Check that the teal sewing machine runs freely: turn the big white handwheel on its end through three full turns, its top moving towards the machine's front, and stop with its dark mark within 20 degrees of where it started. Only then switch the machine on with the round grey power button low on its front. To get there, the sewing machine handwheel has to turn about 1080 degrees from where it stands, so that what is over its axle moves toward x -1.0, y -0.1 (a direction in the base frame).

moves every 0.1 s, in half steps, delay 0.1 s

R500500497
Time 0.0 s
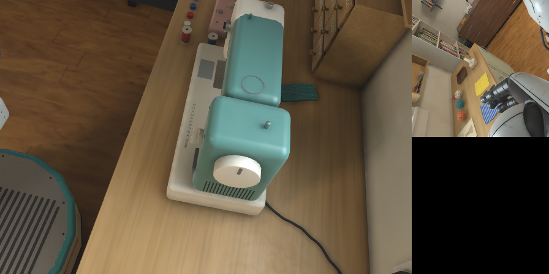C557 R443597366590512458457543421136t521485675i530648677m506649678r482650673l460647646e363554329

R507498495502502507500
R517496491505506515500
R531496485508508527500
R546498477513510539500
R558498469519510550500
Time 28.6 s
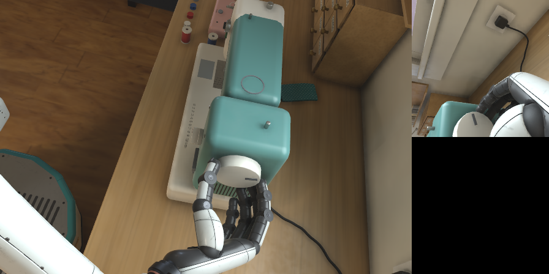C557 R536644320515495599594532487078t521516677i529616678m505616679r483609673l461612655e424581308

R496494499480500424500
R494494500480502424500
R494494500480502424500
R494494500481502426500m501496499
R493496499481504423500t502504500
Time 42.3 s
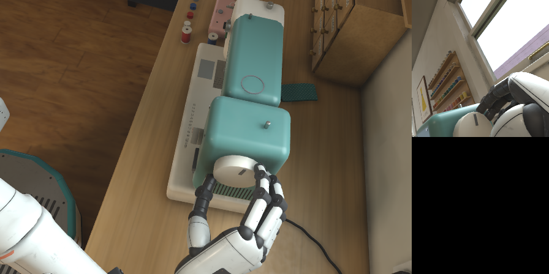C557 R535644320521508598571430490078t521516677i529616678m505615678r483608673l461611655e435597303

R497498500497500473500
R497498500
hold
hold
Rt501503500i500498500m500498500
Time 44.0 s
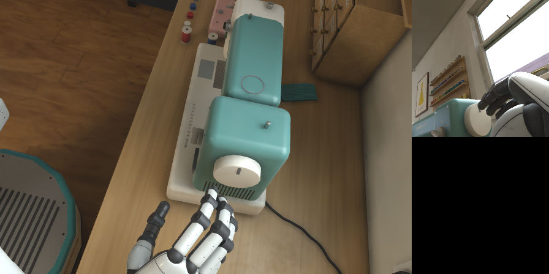C557 R511656310536519591565424490104t521504677i530629678m505629678r483629673l461631654e422589295

R421562517483520522500
R427566526481522523500
R432568533478524524500
R449562535478524524500
R463552534478522524500
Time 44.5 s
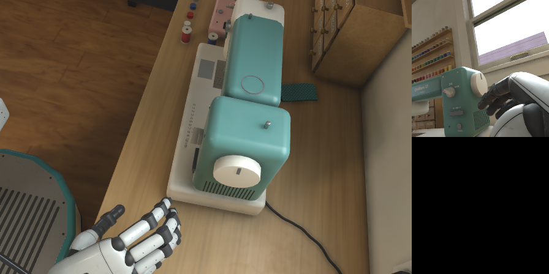C557 R492676315550541576576437484104t522504677i530629678m505629678r483630673l461631654e410577299

R480536528482516519500
R492522520488512513500
R498510509493506507500
R497502503
hold
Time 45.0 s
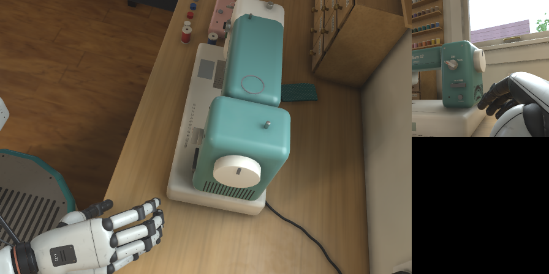C557 R489684319553555564581445480104t522504677i530629678m505629678r483630673l461631654e408572304

hold
hold
hold
R501498501
hold
hold
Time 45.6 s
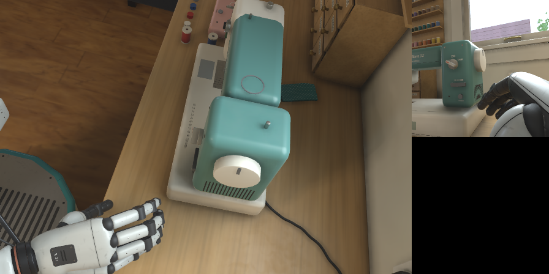C557 R489684319553556564581445481104t522504677i530629678m505629678r483630673l461631654e408572304

hold
Rt506504501i500505499m500501500
Rt545529499i502525494m500514500r499506500l499502499
Rt575565481i504547483m500544496r498528496l495510496
Rt568595454i506554472m501562485r496543489l490523488
Rt518603437i505540473m501559474r494561470l485536475
Rt479578449i503521482m501540473r495544472l487532473
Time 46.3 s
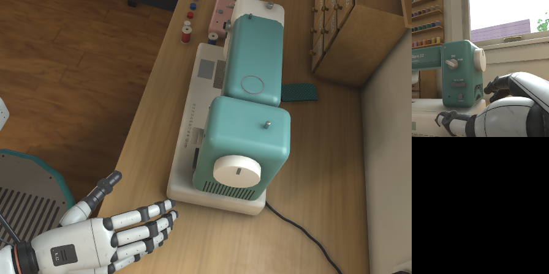C557 R489684319553555564581445481086t601570657i534678661m505676674r480659669l456641649e408572304

Rt473541472i502511489m500519484
Rt489509495i501503497m500504496l497509490
Rt498493510i502491509m500464525r500488511l499503496
Rt492483519i503479518m500386524r504423532l503470518
Rt479477522i503463526m501353466r509363495l515409512
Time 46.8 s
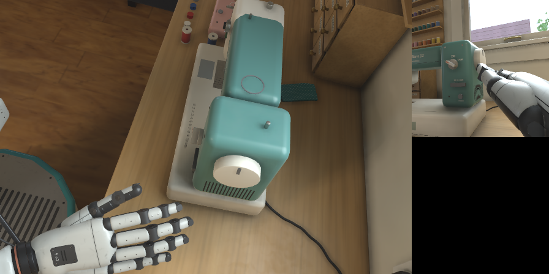C557 R489684319553555564581445481036t583643610i538697644m506704658r475700644l445669627e408572304

Rt466476516i502472518m502398414r509377433l523389465
Rt475486508m501466427r506441418l516428431
Ri499491504l510480448
Rt498495500m500501493l503500482
Rt500496501r500501494l501502493
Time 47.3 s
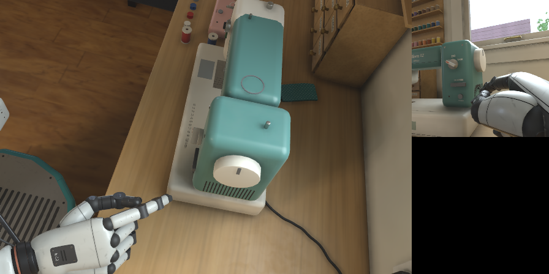C557 R489684319553556564581445481000t547615634i541660671m508557593r486552590l468551584e408572304

R502500510t500497501m500500499
R503504527t499499500l500501497
R508508548
R514512565
R521512566
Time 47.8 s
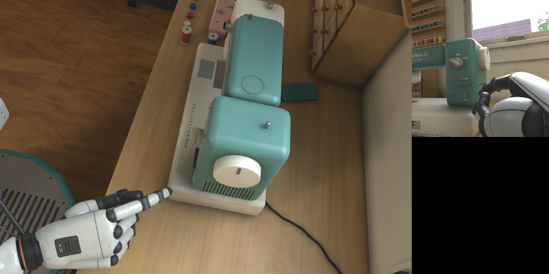C557 R490685325553555564581445481000t546611634i541656672m508557591r486553584l469553577e410572306

R526510557
R529508540
R528504520
R526500507
R521498501
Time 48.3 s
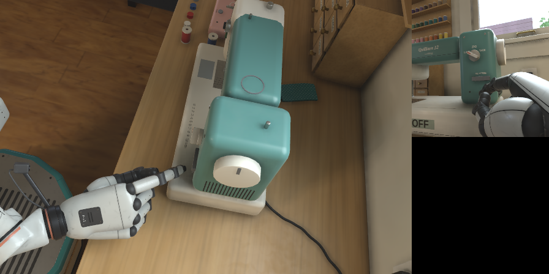C557 R497688338553556564581445481000t546611634i540656672m508557591r486553584l469553577e418573313

R515498498
R510498498
R507498498
R504500498499500501500i500503499
R503500500i500505499
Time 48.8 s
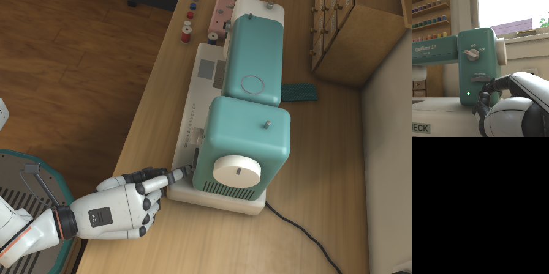C557 R501687338553555564581444481000t546611634i541652673m508557591r486553584l469553577e419574313

R501500501499500501500i499506498
hold
Ri499506497
R496498499i499507497
R480494495
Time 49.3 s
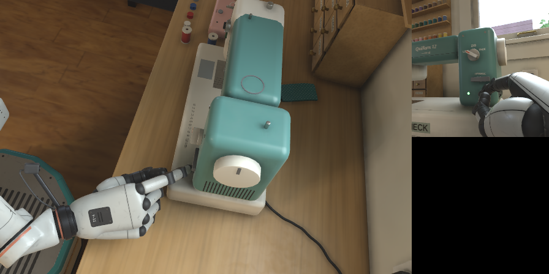C557 R501688338553555564581444481000t546611634i541654673m508557591r486553584l469553577e420574313

R461484486i500506498
R445474477i500503499
R436462463i500497501
R433452449i500496502
R438448443
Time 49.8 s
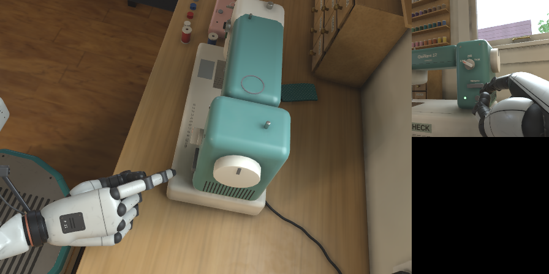C557 R489681331554556563581444481000t546611634i540658671m508557591r486553584l469553577e410569312

R450450445
R464462459
R476472470
R485482481
R493490490
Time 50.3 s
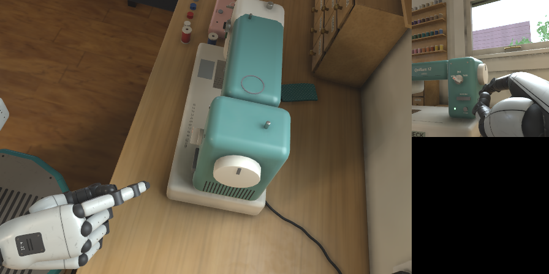C557 R478671319553556563581445481000t546611634i540657672m508557591r486553584l469553577e395562313

hold
hold
Ri500499500
Rt500491512i499498501m500499506r500500501
Rt496461534i495497502m500502535r500494514l501498505
Rt488425543i492495503m499536573r498513563l502497539
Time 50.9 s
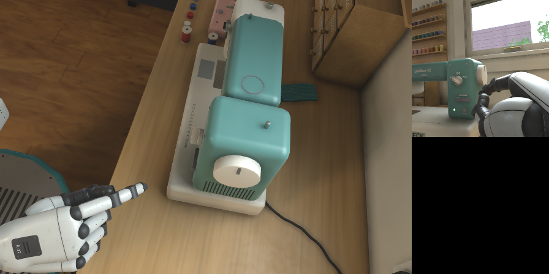C557 R477670319553556564581445481000t546605642i540655673m508556596r486553585l469553578e393561313

Rt481399528i491490505m498582574r496566585l497530571
Rt481421508i495493503m498576543r497591564l489584561
Rt487452495i498499501m499543509r499569521l491586525
Rt494479495m500521500r500528500l496556494
Rr499517497l500518493
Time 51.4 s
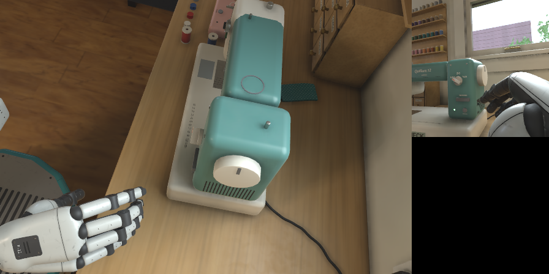C557 R477670319553556564581445481132t522490677i530648677m506638678r483637675l460633652e394561313

Rl500508496
Rl500504498
hold
hold
hold
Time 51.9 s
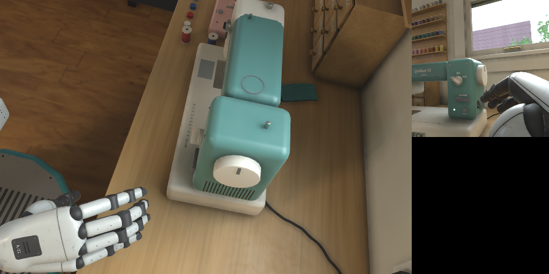C557 R477670319553556564581445481136t521484675i530649677m506649678r482650672l460647646e394561313

hold
hold
hold
hold
hold
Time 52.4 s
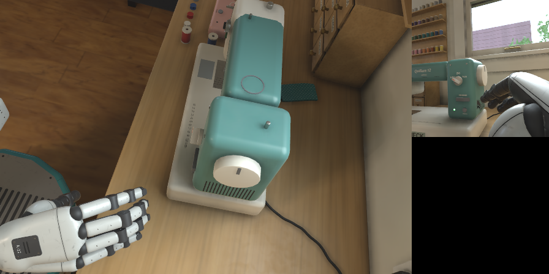C557 R477670319553556564581445481136t521484675i530649677m506649678r482650672l460647646e394561313

done
